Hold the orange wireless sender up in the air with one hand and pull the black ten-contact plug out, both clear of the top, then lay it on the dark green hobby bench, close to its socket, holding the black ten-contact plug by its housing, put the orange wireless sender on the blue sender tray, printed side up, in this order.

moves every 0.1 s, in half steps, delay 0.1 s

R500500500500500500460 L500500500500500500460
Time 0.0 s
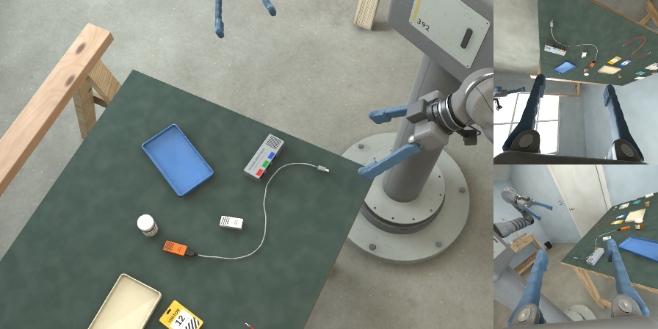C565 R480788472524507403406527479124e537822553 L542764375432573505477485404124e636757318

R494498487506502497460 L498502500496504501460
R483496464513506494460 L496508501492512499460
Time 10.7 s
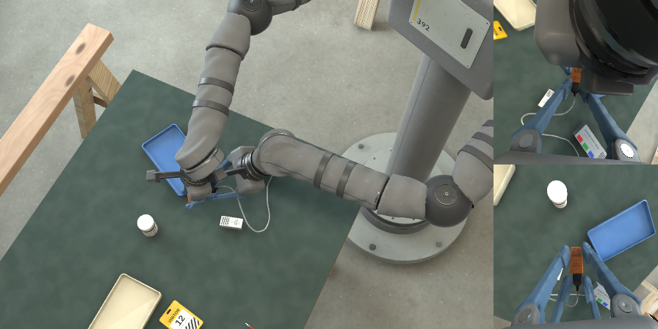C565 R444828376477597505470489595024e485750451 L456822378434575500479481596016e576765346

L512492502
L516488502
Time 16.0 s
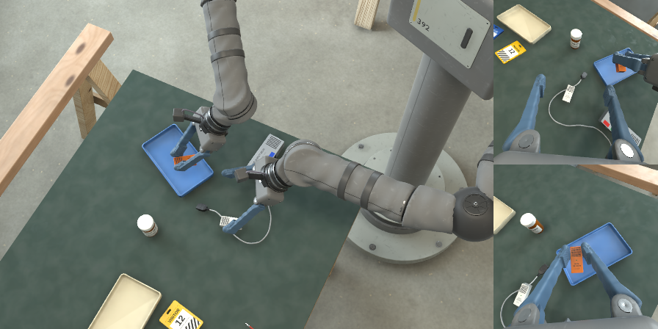C565 R434831401438576482472501596024e470750491 L467820369432573497496500600124e586757336

R500568502510504481500
R500556500
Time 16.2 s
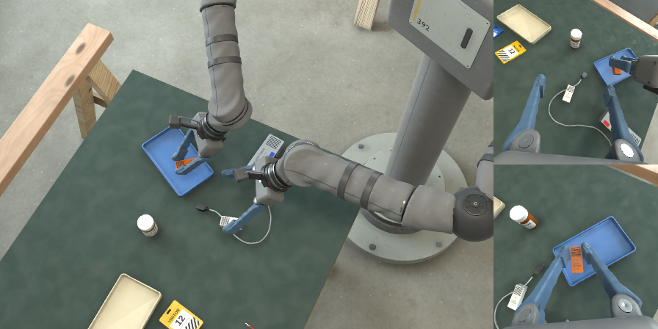C565 R434837401443581485474499596024e471752489 L467820369432573497496500600124e586757336

R500542500
R500530500
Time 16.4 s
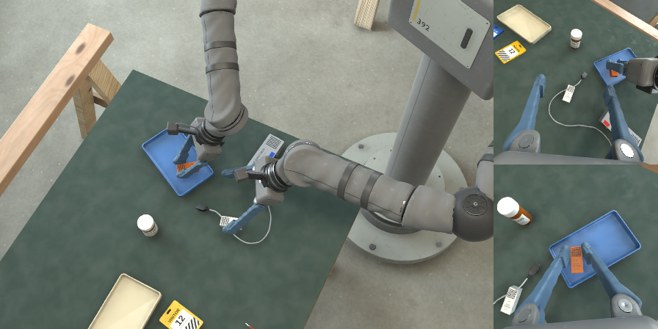C565 R434841401446583487474498597024e471755487 L467820369432573497496500600124e586757336

hold
hold
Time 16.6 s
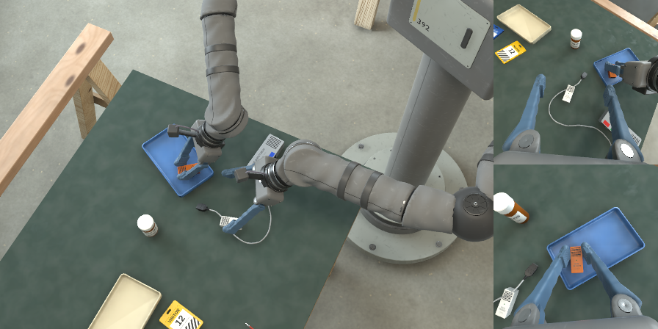C565 R433844401446583487474498597024e471757487 L467820369432573497496500600124e586757336

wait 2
R500502500500500500514
hold
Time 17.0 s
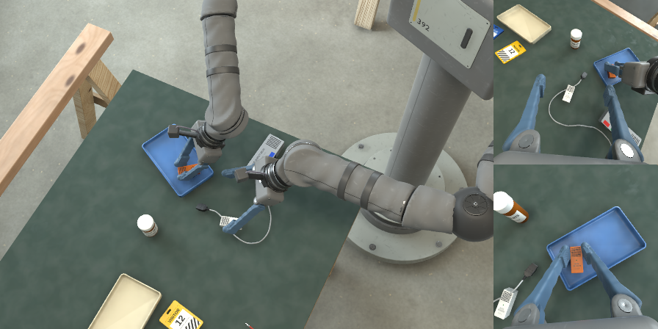C565 R434844401446583487474498597024e471757487 L467820369432573497496500600124e586757336

hold
hold
